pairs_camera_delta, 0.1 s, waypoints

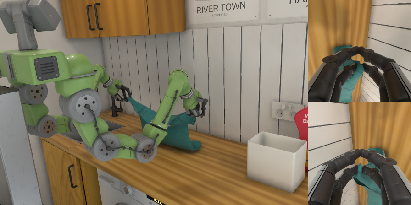R 212 45 1302, 46 54 71, -49 82 -31, 0, tips 18 -4 147, 18 6 148, -18 10 147, -18 -7 149. L -163 -25 1656, 57 56 60, 44 -83 35, 0, tips 18 3 147, 18 -6 149, -18 -5 148, -18 10 148. Base. Camera 1567, -8 -96 -27

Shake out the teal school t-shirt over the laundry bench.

R: position x=-13 y=+23 z=-9 rotation rx=-0.5 ry=-0.3 rz=+0.6 thumb thumb_x=+0 thumb_y=+27 thumb_z=-17 index index_x=+0 index_y=-39 index_z=-27 middle middle_x=+0 middle_y=-37 middle_z=-23 ring ring_x=+0 ring_y=+40 ring_z=-27 | L: position x=-13 y=+22 z=-9 rotation rx=-0.5 ry=-0.2 rz=+0.7 grip=+1 thumb thumb_x=+0 thumb_y=-27 thumb_z=-17 index index_x=+0 index_y=+40 index_z=-28 middle middle_x=+0 middle_y=+37 middle_z=-26 ring ring_x=+0 ring_y=-37 ring_z=-24 | base forward=+0 left=+0 turn_left=+0.0
